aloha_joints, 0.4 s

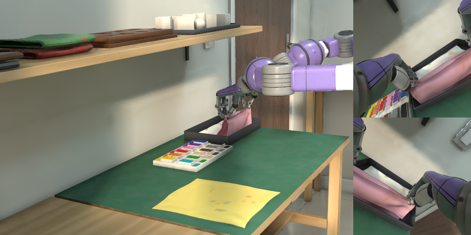R joints 132 35 -107 94 -134 56 -102, 676 -109 106, 22 1 -97, 97 1 22, 0, tips 13 37 125, 23 48 125, 6 53 127, -10 44 55. L joints 122 32 -94 94 41 -66 75, 672 84 106, 22 0 -97, -97 -2 -22, 0, tips 16 -38 124, 24 -49 125, 6 -47 124, -11 -43 55. Torso joints 317. Base. Camera -202 1750 544, 53 -82 -23, -84 -54 -3
[2.138, 0.563, -1.636, 1.634, 0.715, -1.156, 1.307, 0.00, 0.016, -0.038, 0.124, 0.024, -0.049, 0.125, 0.006, -0.047, 0.124, -0.011, -0.043, 0.055, 2.299, 0.610, -1.865, 1.640, -2.341, 0.983, -1.785, 0.00, 0.013, 0.037, 0.125, 0.023, 0.048, 0.125, 0.006, 0.053, 0.127, -0.010, 0.044, 0.055, 0.317, 0.000, 0.000, 0.000]

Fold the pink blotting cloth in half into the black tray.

[2.115, 0.536, -1.638, 1.563, 0.706, -1.116, 1.288, 0.00, 0.021, -0.078, 0.100, 0.016, -0.027, 0.113, 0.004, -0.029, 0.112, -0.011, -0.043, 0.055, 2.272, 0.582, -1.868, 1.570, -2.345, 0.946, -1.803, 0.00, 0.022, 0.085, 0.097, 0.017, 0.029, 0.115, 0.004, 0.028, 0.111, -0.010, 0.044, 0.055, 0.317, 0.000, 0.000, 0.000]
